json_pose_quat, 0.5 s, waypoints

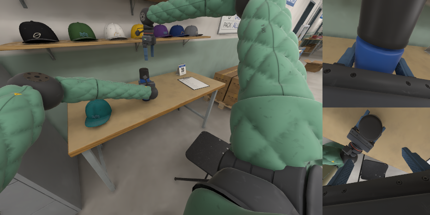R 838 -462 354, 1 1 -100, 64 -77 0, 110. L 891 -431 163, 97 -26 0, -26 -97 0, 72. Camera 135 -59 507, 66 -47 -59, -58 -81 0
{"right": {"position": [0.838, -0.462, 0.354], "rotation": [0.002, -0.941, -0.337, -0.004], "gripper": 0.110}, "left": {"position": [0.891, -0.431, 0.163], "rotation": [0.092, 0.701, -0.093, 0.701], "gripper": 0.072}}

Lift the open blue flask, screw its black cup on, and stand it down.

{"right": {"position": [0.827, -0.473, 0.360], "rotation": [0.002, -0.941, -0.337, -0.003]}, "left": {"position": [0.892, -0.430, 0.158], "rotation": [0.093, 0.699, -0.091, 0.703], "gripper": 0.110}}
